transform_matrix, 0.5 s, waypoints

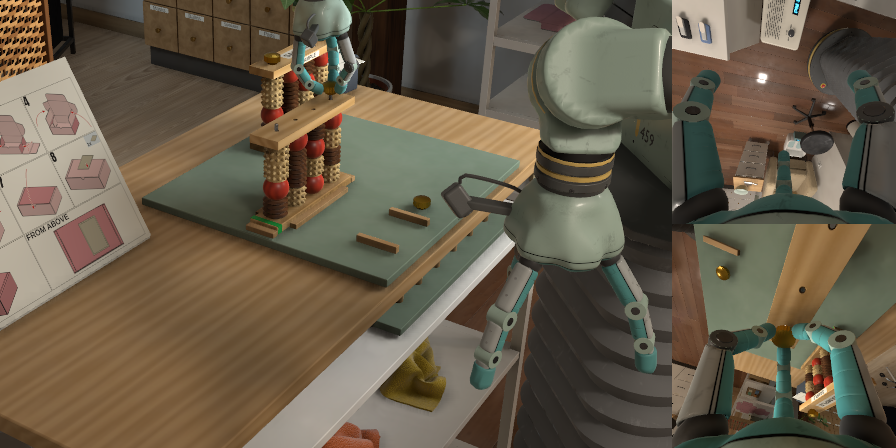R 406 -528 202, -16 -2 -99, 60 -79 -8, 22, tips 0 -19 146, 16 10 145, -16 9 145. L 390 357 310, 0 0 -100, 0 -100 0, 142, tips 0 82 147, 71 -41 147, -71 -41 147. Base. Camera 731 1064 826, -19 -86 -48, -98 19 3
right matrix: 0.782 0.603 -0.158 0.406 0.607 -0.794 -0.025 -0.528 -0.140 -0.077 -0.987 0.202; gripper: 0.022; thumb: 0.000 -0.019 0.146; index: 0.016 0.010 0.145; middle: -0.016 0.009 0.145
left matrix: 1.000 0.000 -0.002 0.390 0.000 -1.000 0.000 0.357 -0.002 0.000 -1.000 0.310; gripper: 0.142; thumb: 0.000 0.082 0.147; index: 0.071 -0.041 0.147; middle: -0.071 -0.041 0.147
base: 0.000 0.000 0.000

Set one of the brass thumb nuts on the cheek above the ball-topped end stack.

right matrix: 0.783 0.602 -0.158 0.406 0.607 -0.795 -0.024 -0.527 -0.140 -0.077 -0.987 0.191; gripper: 0.007; thumb: 0.000 -0.010 0.141; index: 0.005 0.003 0.140; middle: -0.003 0.001 0.138
